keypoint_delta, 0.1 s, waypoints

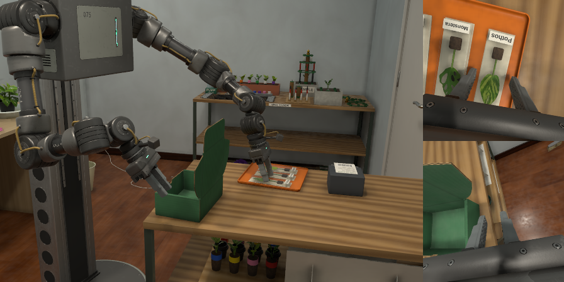R -126 455 1081, 60 80 -1, -22 16 -96, 26. L 226 559 1478, 32 94 -12, -37 0 -93, 62. Base. Camera 1350, 0 28 96, 100 -2 0

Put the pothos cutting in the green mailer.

R500500501499500499499500499 L504512499501500499500500500 B500500500
